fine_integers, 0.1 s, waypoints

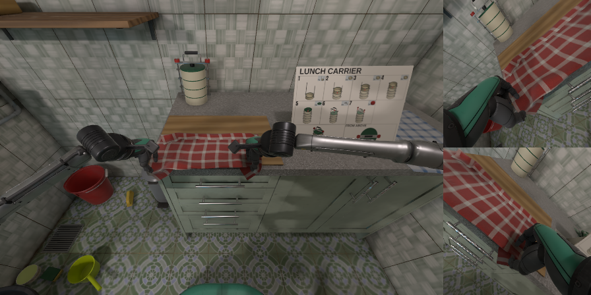R 481 -100 938, 0 1 -100, 99 15 0, 17, tips 15 24 124, 15 70 125, 6 44 72, -10 41 64, -22 40 58. L 472 236 940, 1 -2 -100, -100 5 -1, 18, tips 15 -24 124, 15 -70 125, 6 -43 74, -10 -40 65, -21 -39 59. Base. Head 0 40. Camera 114 0 1363, 72 0 -69, 0 -100 0
48093,-10022,93754,-20457,-23813,-98,1731,1493,2440,12449,1537,6960,12512,643,4383,7200,-986,4053,6393,-2157,3986,5773,47211,23614,93997,21624,-22718,377,1755,1493,-2412,12423,1532,-6991,12541,643,-4344,7429,-978,-4049,6487,-2127,-3889,5946,0,0,0,17,6968

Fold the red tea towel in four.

48134,-10020,94127,-20455,-23790,-78,1789,1484,2381,12375,1530,6934,12511,637,4395,7352,-988,4056,6569,-2153,3983,5928,47243,23617,94261,21621,-22721,376,1736,1480,-2306,12415,1523,-6946,12538,638,-4370,7448,-980,-4049,6572,-2080,-3897,5918,2,-8,0,-143,6952
